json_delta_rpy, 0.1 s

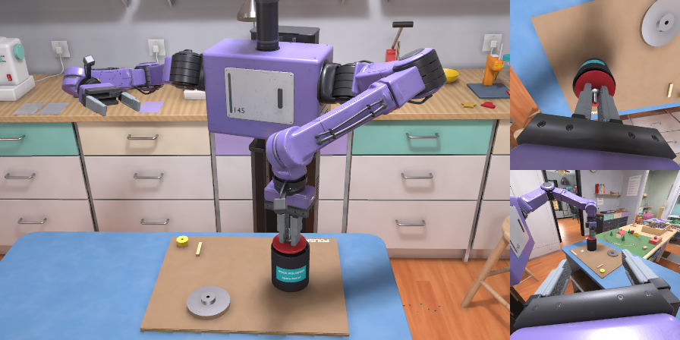R 322 -320 294, 39 91 -12, 91 -37 18, 94. L 519 206 129, -1 0 -100, -10 -100 0, 16. Camera 1386 466 773, -82 -32 -47, -35 94 -3

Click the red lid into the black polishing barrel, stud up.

{"left": {"position": {"x": 0.5, "y": 0.5, "z": 0.5}, "rotation": {"roll": 0.1, "pitch": 0.1, "yaw": 0.4}, "grip": 0.00}}
